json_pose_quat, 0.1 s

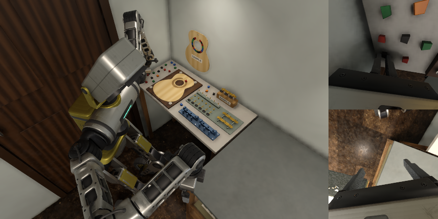R 428 -183 221, 0 0 -100, 0 100 0, 110. L -99 550 11, -36 -4 -93, 61 -77 -21, 13. Base. Camera 476 -446 950, -26 60 -76, 95 31 -8
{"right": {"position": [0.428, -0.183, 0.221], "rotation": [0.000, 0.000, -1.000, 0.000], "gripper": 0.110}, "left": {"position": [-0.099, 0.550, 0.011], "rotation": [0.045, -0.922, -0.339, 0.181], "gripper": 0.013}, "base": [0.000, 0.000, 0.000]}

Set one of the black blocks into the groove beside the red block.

{"left": {"position": [-0.097, 0.550, 0.023], "gripper": 0.000}}
